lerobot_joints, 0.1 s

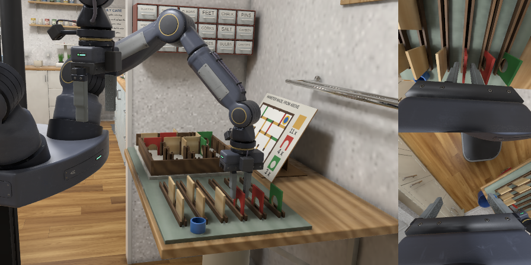R joints -14 -4 -4 118 -21 70 18, 321 -230 1124, 0 0 -100, 0 100 0, 110. L joints -14 66 -12 72 -12 47 -44, 575 105 855, 0 0 -100, 88 47 0, 27. Torso joints 586. Base. Camera 676 -943 1265, -20 95 -22, 98 22 4
{"right_j1.pos": -14.0, "right_j2.pos": -3.5, "right_j3.pos": -3.8, "right_j4.pos": 118.1, "right_j5.pos": -21.3, "right_j6.pos": 70.5, "right_j7.pos": 18.2, "right_grip.pos": 100, "left_j1.pos": -14.5, "left_j2.pos": 65.7, "left_j3.pos": -11.8, "left_j4.pos": 72.2, "left_j5.pos": -12.2, "left_j6.pos": 46.7, "left_j7.pos": -43.9, "left_grip.pos": 24, "t1.pos": 586.2, "forward.pos": 0.0, "left.pos": 0.0, "turn_left.pos": 0.0}

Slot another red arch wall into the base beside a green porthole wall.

{"right_j1.pos": -14.0, "right_j2.pos": -3.5, "right_j3.pos": -3.8, "right_j4.pos": 118.1, "right_j5.pos": -21.3, "right_j6.pos": 70.5, "right_j7.pos": 18.2, "right_grip.pos": 100, "left_j1.pos": -14.5, "left_j2.pos": 65.8, "left_j3.pos": -11.8, "left_j4.pos": 72.2, "left_j5.pos": -12.3, "left_j6.pos": 46.6, "left_j7.pos": -43.9, "left_grip.pos": 0, "t1.pos": 586.2, "forward.pos": -0.3, "left.pos": 0.1, "turn_left.pos": 0.0}
